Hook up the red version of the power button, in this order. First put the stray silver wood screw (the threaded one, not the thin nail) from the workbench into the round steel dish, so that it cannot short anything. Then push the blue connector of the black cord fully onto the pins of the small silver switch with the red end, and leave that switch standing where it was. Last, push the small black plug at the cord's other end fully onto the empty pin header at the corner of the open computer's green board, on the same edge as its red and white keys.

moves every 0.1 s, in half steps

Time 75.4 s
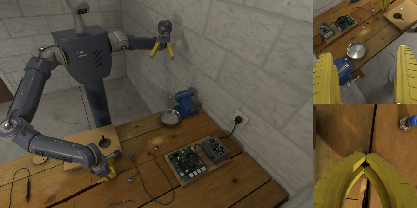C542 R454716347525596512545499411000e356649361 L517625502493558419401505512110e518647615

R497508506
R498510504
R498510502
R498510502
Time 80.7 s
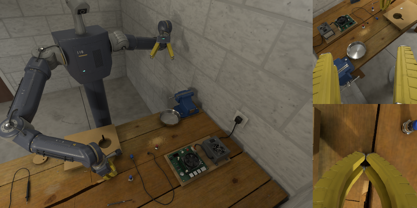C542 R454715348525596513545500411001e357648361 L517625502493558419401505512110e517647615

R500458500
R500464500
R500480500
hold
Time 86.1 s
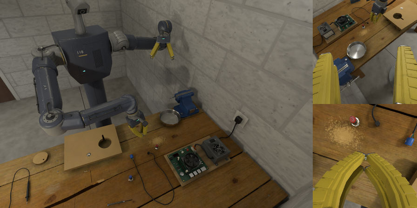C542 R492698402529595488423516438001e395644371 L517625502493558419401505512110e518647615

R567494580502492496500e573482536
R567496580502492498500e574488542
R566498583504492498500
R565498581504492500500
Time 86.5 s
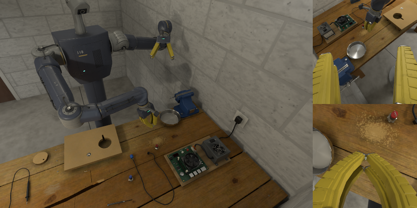C542 R505698418531595491426518435001e412641380 L517625502493558419401505512110e518647615

R565500581504492502500
R565502581502492504500
R565506581503492508500
R563508579503492510500
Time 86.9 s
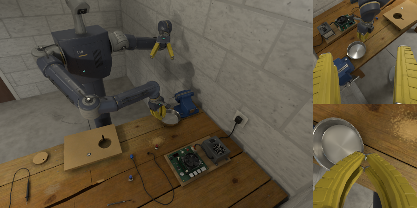C542 R521699438526597496430516430001e428641395 L517625502493558419401505512110e518647615

R559514575503490514500
R550518566501488516500
R538520547501492516500
R523520528501494516500
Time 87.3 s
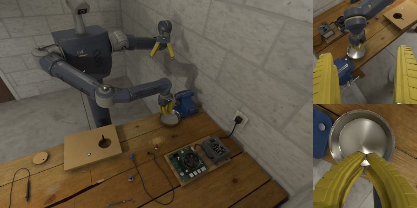C542 R530703450513599499433508426001e443638414 L517625502493558419401505512110e518647615

R509514513501498510500
hold
R500500500500500500500
hold
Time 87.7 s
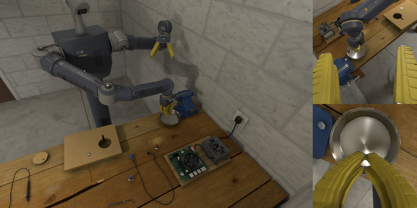C542 R531704451510599499434506425001e445638419 L517625502493558419401505512110e518647615

hold
R495518490500500504500
R492538481503500506500
R494540482502500504500
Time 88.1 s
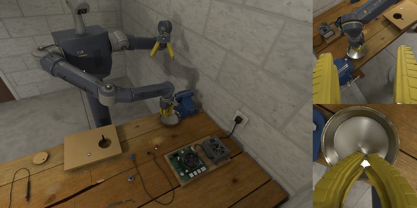C542 R530709449508600500433505425001e445640420 L517625502493558419401505512110e517647615

R495530488500500502500
R497524494
R500520496500500500510
R500512500500500500508
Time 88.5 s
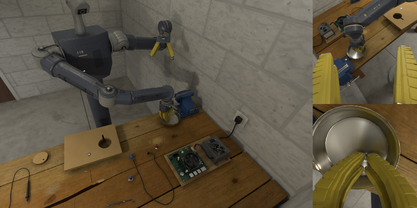C542 R530714448507600500434505425001e444643420 L517625502493558419401505512110e518647615

hold
hold
hold
hold
R500498500
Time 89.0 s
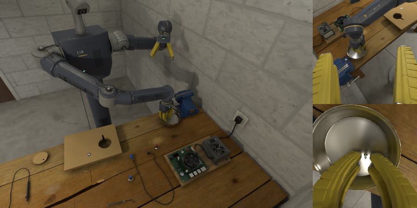C542 R530714448507600500434505425016e445644420 L517625502493558419401505512110e518647615

R500484498
R498466498
R498456498
R496454498
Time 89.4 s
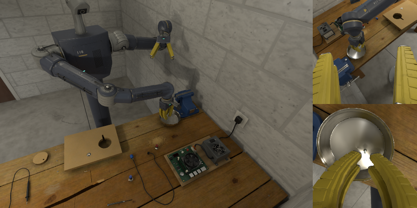C542 R529707447507600500433505425016e444640418 L517625502493558419401505512110e518647615

R498462498
R498472498e499490494
R498486500
R500496500
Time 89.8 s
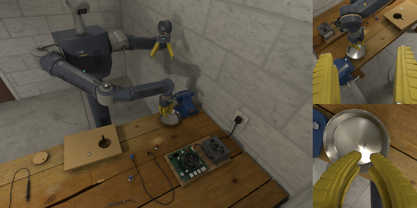C542 R529702447507600500434505425016e444637416 L517625502493558419401505512110e518647615

hold
hold
R496484480498496496514
R490468457495492492500
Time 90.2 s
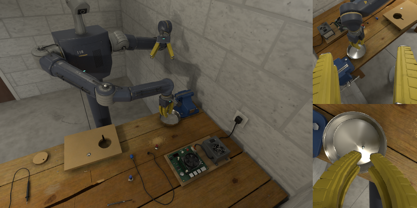C542 R528699444509600499435505424016e444636415 L517625502493558419401505512110e517647615

R486464429493488491500
R482472411493486491500
R479480399493486491500
R477488398491486491500
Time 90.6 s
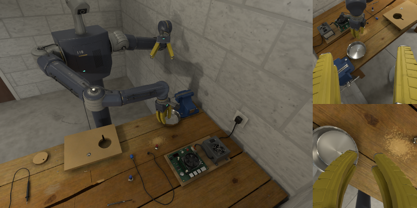C542 R524694425517598495444505418032e435631400 L517625502493558419401505512110e517647615

R477494400491488491500
R477498400491488491500
R477506398491488491500
R479512401491486491500
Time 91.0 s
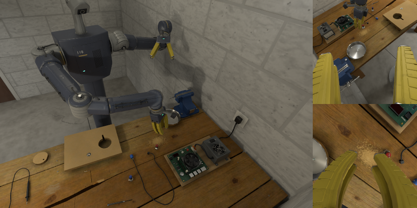C542 R520694402525596490452503412032e423631387 L517625502493558419401505512110e517647615

R480524411489486491500
R483532425489488491500
R490536453493492493500
R494532474496496496500e483530493
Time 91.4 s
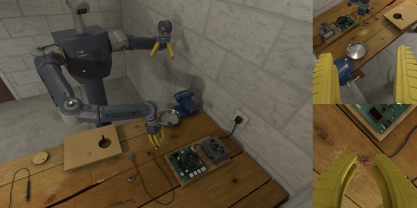C542 R517700389531594487459501409032e415635381 L517625502493558419401505512110e517647615

R497518490
R500506498
hold
R500500500
hold
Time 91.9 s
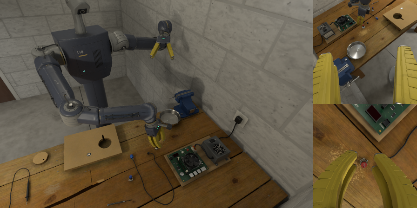C542 R517702388531594486459500409032e414638381 L517625502493558419401505512110e518647615

Le505514490
Le510526477
Le511532471
Le513530469
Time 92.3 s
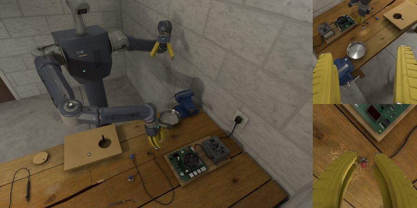C542 R517702388531594486459500409032e414638381 L517625502493558419401504512110e519652611

Le513530467
Le513530465
Le513530463
Le515530461
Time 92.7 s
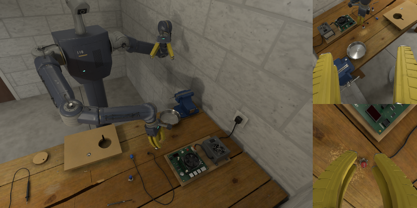C542 R517702388531594486459500409032e414638381 L517625502493558419401505512110e522659604

Le515528461
Le514528459
Le514526457
Le514526455
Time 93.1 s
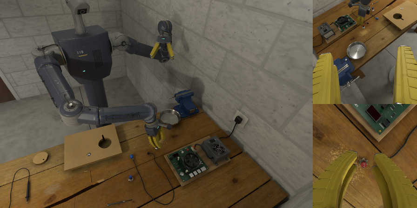C542 R517702388531594486459500409032e414638381 L517625502493558419401505512110e525665595

Le514524455
L500500500e512522453
Le512520453
Le512518453
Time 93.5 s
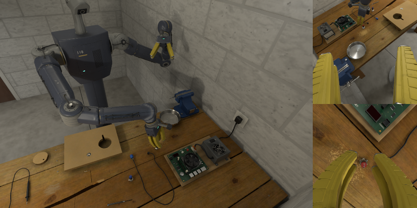C542 R517702388531594486459500409032e414638381 L517625502493558419401505512110e528670584

Le509512463
hold
hold
R500518500
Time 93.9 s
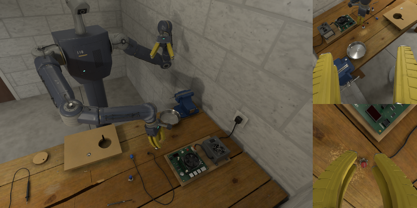C542 R517702388531594486459500409032e414638381 L517625502493558419401505512110e529672579

R500534500
R500540500
R500536500
R500530500
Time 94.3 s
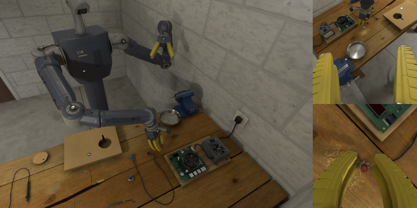C542 R517711388531594486460500409032e414643382 L517625502493558419401505512110e529672580

R498522500
R498514500
R500504498
hold
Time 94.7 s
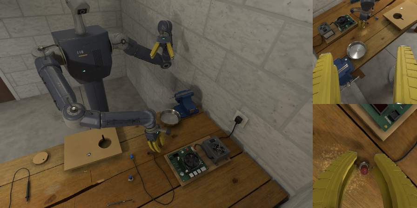C542 R516713388531594486459500409032e414645383 L517625502493558419401505512110e529672580

R500498500500500500468
R500500500
hold
hold
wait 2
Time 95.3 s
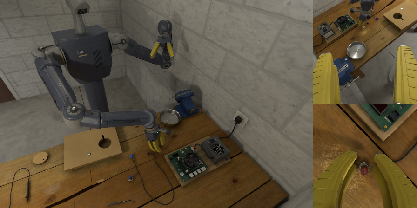C542 R516713388531594486459500409031e414645383 L517625502493558419401505512110e529672580

hold
hold
hold
hold
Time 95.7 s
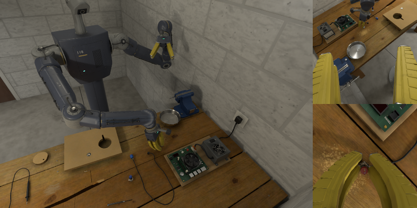C542 R516713388531594486459500409012e414644383 L517625502493558419401505512110e529672580

hold
R500502498500510500500
R500502496500522500500
R498502496500528500500
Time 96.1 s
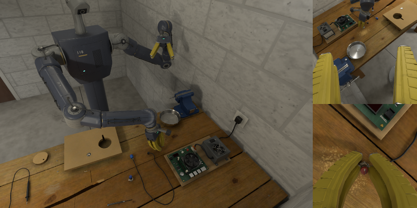C542 R516713388530594484452500412012e415644383 L517625502493558419401505512110e529672580

R498502496500530500500
R498502498500526500500
R498502500500518500516
R500502500500510500500
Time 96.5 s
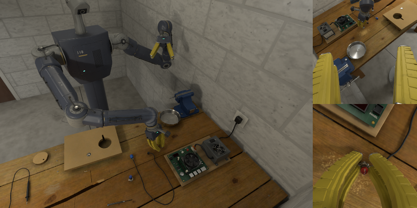C542 R516713387526594478436500423012e416644385 L517625502493558419401505512110e529672580

hold
hold
hold
R500500500
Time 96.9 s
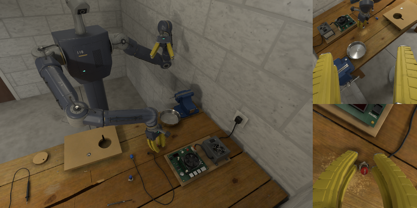C542 R516713387526594478436500423030e417644385 L517625502493558419401505512110e529672580

hold
hold
hold
R498476498 L504512476500498500460
R490450497 L507526447502496504460e504510474
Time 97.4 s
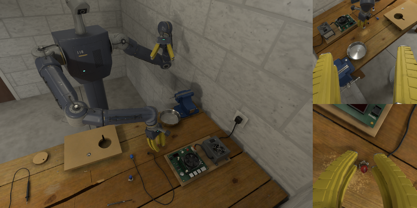C542 R516711387526594478436500423030e416643384 L518626500493558419401505512110e529672579

R465436489502504500500 L507538423513486511460e519492462
R440438483502508502500 L504544411524472520460e536468455
R417450475504508502500 L500548406526468522460e541462444
R405462472504508502500 L497548404522468518460e536468431
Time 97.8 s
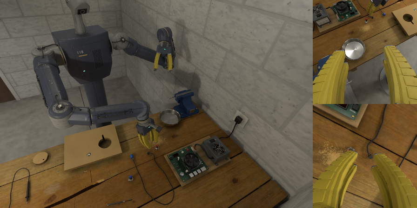C542 R501697383525594478432501427030e406635375 L519637479498570429401490492071e536667569

R399472469504508502500 L495548404519468514460e531478417
R399476471504508504500 L493548404517470515460e524482411
R397482471504508504500 L491550404517472513460e523472420
R397486471504508502500 L489550405515472511461e523462426
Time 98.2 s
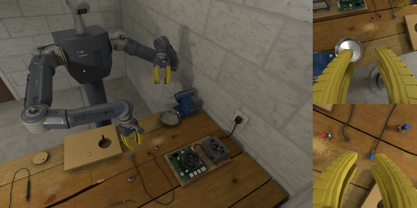C542 R482692377523595478428502430030e386631364 L517647460504579438406483472043e542662551

R395490469502508502500 L487550405513470511500e521458426
R395490469502508504500 L488552407513470509500e515460420
R395492469504508504500 L488552407513472509500e510462415
R397494469504508502500 L486552407513472509500e504462411
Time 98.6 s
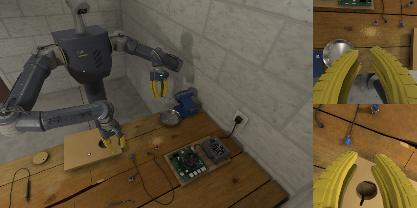C542 R457690369521595479424502435030e364629358 L514659437511586451417481448020e546653533

R403496472502510502500 L486554407513470507500e500462408
R413496476502510504500 L486556409512470505500e494462406
R434496480502508504500 L486556409510468503500e487462405
R455498486502506502500 L484556409510468503500e481464403
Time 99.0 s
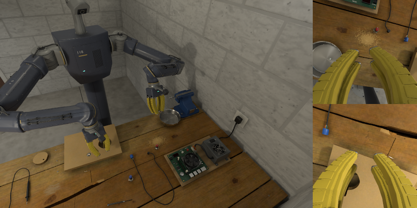C542 R440689364519596479420502440030e346628357 L511672417518591463432484429020e545645512

R477500494 L484558411510468503500e475464400
L484560413510466503500e467464401
R500500500 L484564415510464501500e459464397
L484566415510462499500e448466394
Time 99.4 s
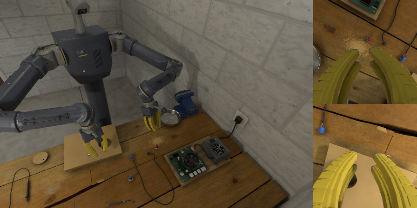C542 R438689363518596479419502441030e344627357 L508686398524594477453490412020e538637490

L483568419510458497500e438472393
L483572425510456495500e428476394
L486574437510458495500e425482404
L489572449508464495500e429490420
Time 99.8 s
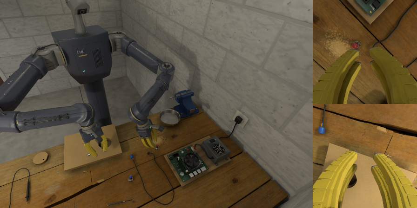C542 R438689363518596479419502441030e344627357 L505701383532595494482499402020e523632467

L493560466502478496500e447498448
L496542480e471500472
L499522492498498498500
hold
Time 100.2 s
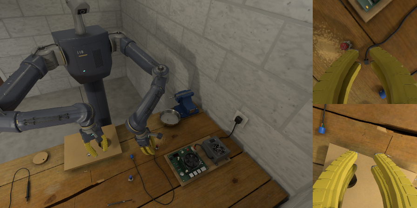C542 R438689363518596479419502441030e344627357 L504709380534594496489500401020e515631460

hold
hold
L500516500
L498532498
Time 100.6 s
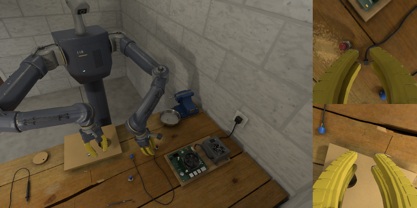C542 R438689363518596479419502441030e344627357 L504711380534594496489500401020e515632460

L498534498
L498526500
L498516502
hold
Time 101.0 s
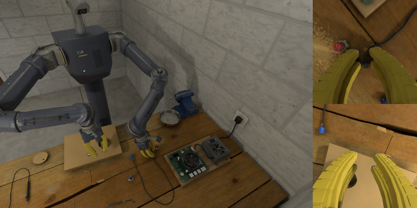C542 R438689363518596479419502441030e344627357 L504716380534594496489500401020e514636459

hold
L500500500500500500480
hold
hold
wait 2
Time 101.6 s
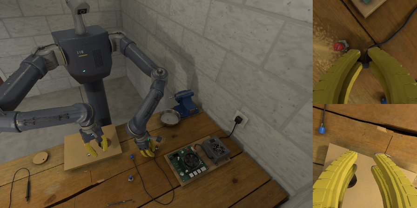C542 R438689363518596479419502441030e344627357 L504716380534594496489500401010e514636459

hold
hold
hold
hold
hold
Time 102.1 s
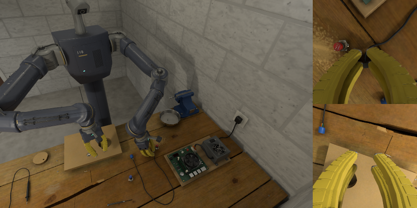C542 R438689363518596479419502441030e344627357 L504716380534594496489500401008e514636459

L505484491502508502500
L511468485505520506500
L516466480509538509500
L518474480513554511500
